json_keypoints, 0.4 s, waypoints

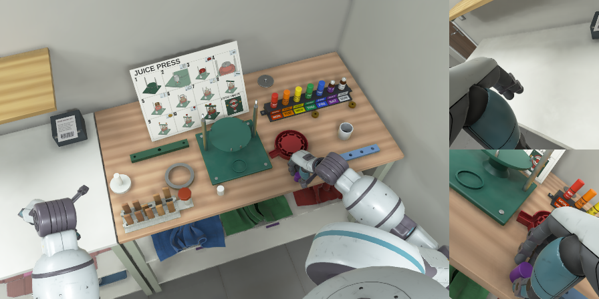R 230 -629 32, 0 0 -100, 75 -66 0, 21, tips 21 36 153, 34 77 155, 9 78 155. L 808 -33 291, 0 0 -100, -100 0 0, 119, tips 21 14 152, 30 -130 154, 6 -130 154. Base. Camera 157 163 1406, 23 -48 -84, -91 -41 -1
{"right": {"points": [229.7, -629.5, 152.4, 214.8, -616.0, 32.3, 245.4, -642.8, 32.4], "thumb": [20.9, 36.5, 153.3], "index": [34.0, 77.2, 154.7], "middle": [9.4, 77.6, 154.9]}, "left": {"points": [808.0, -33.2, 410.5, 738.5, -33.2, 290.5, 877.5, -33.1, 290.5], "thumb": [21.4, 13.5, 151.9], "index": [29.9, -129.7, 153.6], "middle": [5.8, -130.2, 154.5]}, "base": [0.0, 0.0, 0.000]}

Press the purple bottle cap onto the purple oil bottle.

{"right": {"points": [229.7, -629.6, 152.0, 221.6, -622.1, 32.0, 238.5, -636.8, 32.1], "thumb": [23.4, 58.2, 145.7], "index": [31.6, 66.0, 151.1], "middle": [8.2, 67.2, 150.3]}, "left": {"points": [807.9, -33.6, 410.6, 738.4, -33.6, 290.6, 877.4, -33.5, 290.6], "thumb": [21.3, 13.5, 151.9], "index": [30.0, -129.5, 153.6], "middle": [5.8, -130.1, 154.5]}}
